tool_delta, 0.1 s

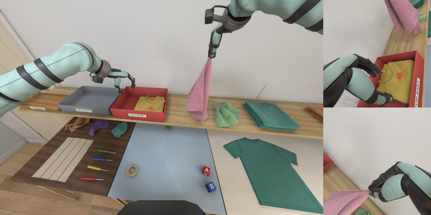R 185 111 430, 2 99 14, 11 -14 98, 0, tips 12 36 104, 18 41 105, 4 35 103. L -157 259 429, 10 99 9, -72 13 -68, 49, tips 12 -8 105, 18 -70 105, 3 -70 105. Base. Head 0 40. Camera 793, 0 65 76, 100 0 0

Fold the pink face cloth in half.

R500500500t505524486i497480489m500495497 L500500500500500500501t500500500i500500500m500500500 B500500500 E500500
